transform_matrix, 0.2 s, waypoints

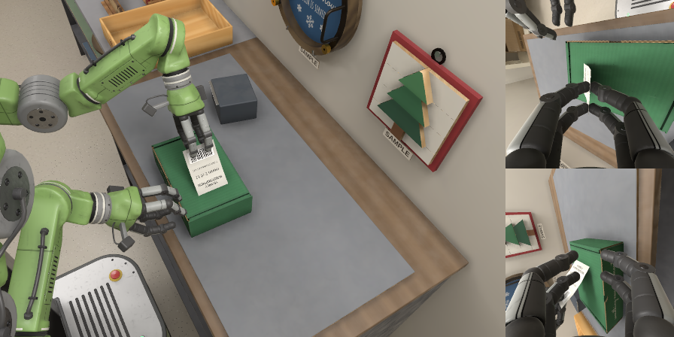R 335 -145 129, 81 -11 -58, -56 12 -82, 32, tips 19 -24 146, 18 24 147, -18 24 146, -18 -24 146. L 451 -43 168, -1 -50 -87, 4 87 -50, 0, tips 18 6 146, 18 -6 147, -18 -7 146, -18 5 146. Base. Camera 225 -621 904, 33 51 -80, 86 -51 3
right matrix: -0.163 -0.564 0.810 0.335 -0.986 0.120 -0.114 -0.145 -0.033 -0.817 -0.575 0.129; gripper: 0.032; thumb: 0.019 -0.024 0.146; index: 0.018 0.024 0.147; middle: -0.018 0.024 0.146; ring: -0.018 -0.024 0.146
left matrix: -0.999 0.040 -0.008 0.451 0.038 0.865 -0.500 -0.043 -0.013 -0.500 -0.866 0.168; gripper: 0.000; thumb: 0.018 0.006 0.146; index: 0.018 -0.006 0.147; middle: -0.018 -0.007 0.146; ring: -0.018 0.005 0.146
base: 0.000 0.000 0.000

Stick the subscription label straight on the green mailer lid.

right matrix: -0.120 -0.567 0.815 0.374 -0.993 0.086 -0.086 -0.121 -0.022 -0.819 -0.573 0.145; thumb: 0.019 -0.024 0.147; middle: -0.018 0.024 0.147; ring: -0.018 -0.024 0.147
left matrix: -0.999 0.038 -0.006 0.451 0.036 0.865 -0.501 -0.026 -0.014 -0.501 -0.866 0.152; thumb: 0.018 -0.001 0.143; index: 0.018 0.006 0.141; middle: -0.018 0.004 0.141; ring: -0.018 -0.006 0.141
